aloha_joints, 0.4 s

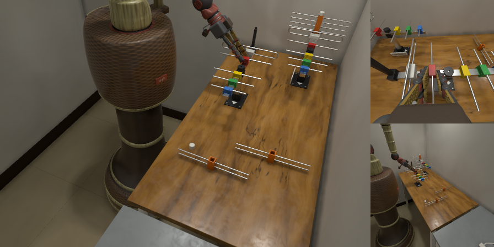R joints -59 -1 65 111 42 -39 -5, 357 323 197, 64 25 -73, 36 -93 0, 19. Torso joints 371. Base. Camera 1010 -637 851, -53 51 -68, 69 72 0
[-1.038, -0.026, 1.133, 1.944, 0.734, -0.686, -0.088, 0.14, 0.371, 0.000, 0.000, 0.000]

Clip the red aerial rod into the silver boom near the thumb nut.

[-1.039, -0.008, 1.156, 1.921, 0.717, -0.700, -0.066, 0.07, 0.371, 0.000, 0.000, 0.000]
